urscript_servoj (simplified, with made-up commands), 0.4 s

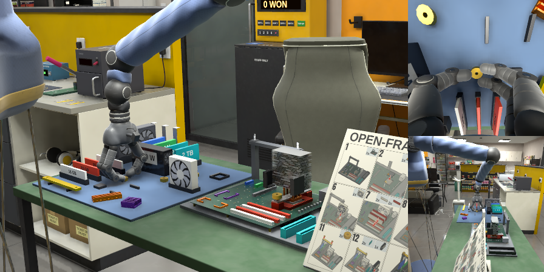R joints 81 26 -117 102 -61 -14 16, 654 -85 17, 0 1 -100, -86 52 0, 13, tips 0 -20 158, 15 17 161, -15 15 160. Torso joints 920. Base. Camera -961 -948 577, 91 34 -24, 34 -94 -4
servoj([1.4213, 0.4593, -2.0374, 1.7871, -1.0689, -0.2473, 0.2711])
rq_move(234)
set_thumb([0.000, -0.020, 0.158])
set_index([0.015, 0.017, 0.161])
set_middle([-0.015, 0.015, 0.160])
set_torso([0.920])
set_base([0.000, 0.000, 0.0000])

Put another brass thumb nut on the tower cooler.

servoj([1.4375, 0.4652, -2.0275, 1.8056, -1.0863, -0.2386, 0.2841])
rq_move(255)
set_thumb([0.000, -0.017, 0.157])
set_index([0.015, 0.011, 0.159])
set_middle([-0.015, 0.011, 0.159])
set_base([0.000, 0.000, 0.0001])
